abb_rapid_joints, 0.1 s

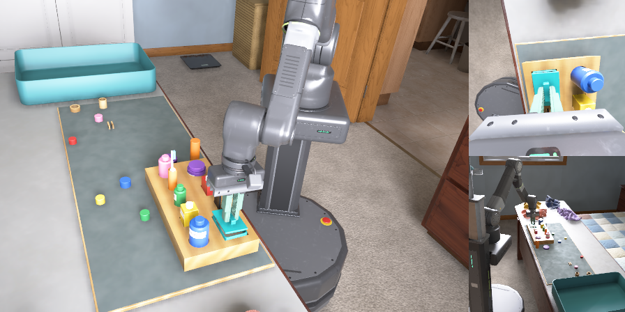R joints 12 54 88 -2 34 -39, 554 -180 791, 7 -4 -100, 48 -88 6, 11. Torso joints 456. Base. Camera 1246 -162 1400, -83 -3 -55, -8 99 8
MoveAbsJ [12.4,54.4,87.8,-2.2,33.7,-39.3], vmax, fine, tool0;
g_MoveTo 10.7;
Set_torso [456.5];
Set_base [0.0,0.0,0.0];

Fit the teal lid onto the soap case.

MoveAbsJ [12.4,54.8,87.9,-2.2,33.0,-39.3], vmax, fine, tool0;
g_MoveTo 0.0;
Set_base [-0.1,0.0,0.0];
